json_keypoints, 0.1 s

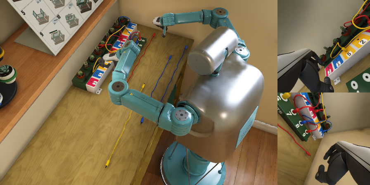R 637 -349 939, 2 -55 -84, 100 4 0, 11, tips 18 28 106, 18 66 108, 7 43 74. L 642 142 941, 6 28 -96, -88 -44 -18, 27, tips 16 -17 107, 16 -76 108, 7 -43 74. Base. Camera -114 737 2035, 38 -44 -81, -75 -66 0
{"right": {"points": [635.1, -283.4, 1039.5, 621.9, -349.5, 939.0, 653.0, -348.3, 939.0], "thumb": [17.8, 28.4, 106.3], "index": [17.5, 65.8, 107.6], "middle": [6.5, 43.3, 74.5]}, "left": {"points": [634.8, 108.4, 1056.1, 621.1, 131.4, 936.8, 662.9, 152.2, 945.4], "thumb": [16.0, -17.3, 106.9], "index": [16.2, -76.1, 107.5], "middle": [6.6, -43.3, 73.6]}, "base": [0.0, 0.0, 0.000]}

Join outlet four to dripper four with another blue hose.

{"right": {"points": [634.9, -283.3, 1039.4, 621.9, -349.3, 938.8, 653.0, -348.2, 938.9], "thumb": [17.8, 28.3, 106.3], "index": [17.5, 65.9, 107.6], "middle": [6.5, 44.1, 74.6]}, "left": {"points": [634.0, 102.9, 1051.3, 610.4, 138.4, 936.6, 654.7, 154.8, 942.5], "thumb": [16.0, -17.2, 106.9], "index": [16.2, -76.1, 107.6], "middle": [6.7, -43.3, 73.7]}, "base": [-0.1, -0.1, 0.000]}
